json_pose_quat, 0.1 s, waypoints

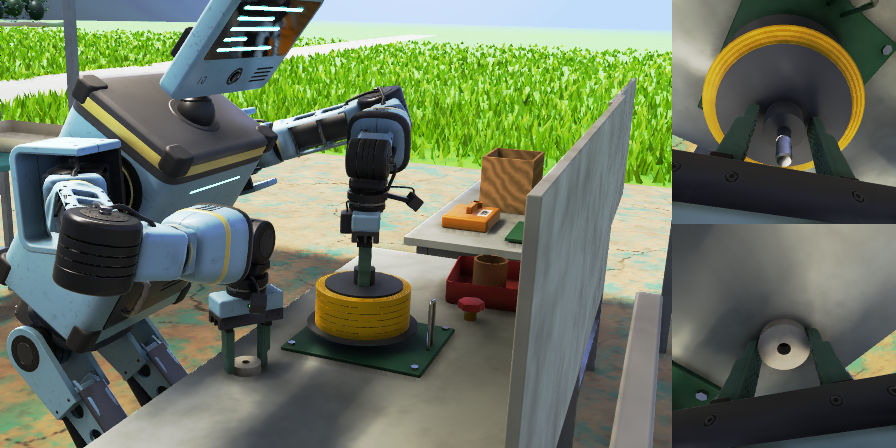R 346 -185 815, -1 0 -100, -57 -82 1, 48. L 468 23 924, 0 0 -100, 34 -94 0, 52. Base. Camera 945 -1221 1361, -38 89 -25, 92 40 3
{"right": {"position": [0.346, -0.185, 0.815], "rotation": [0.001, 0.954, -0.299, -0.004], "gripper": 0.048}, "left": {"position": [0.468, 0.023, 0.924], "rotation": [0.002, 0.985, 0.172, 0.001], "gripper": 0.052}, "base": [0.000, 0.000, 0.000]}

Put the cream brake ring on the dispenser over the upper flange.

{"right": {"position": [0.347, -0.185, 0.828], "rotation": [0.001, 0.954, -0.299, -0.005], "gripper": 0.038}, "left": {"position": [0.469, 0.024, 0.982], "rotation": [-0.001, 0.985, 0.172, -0.001]}}
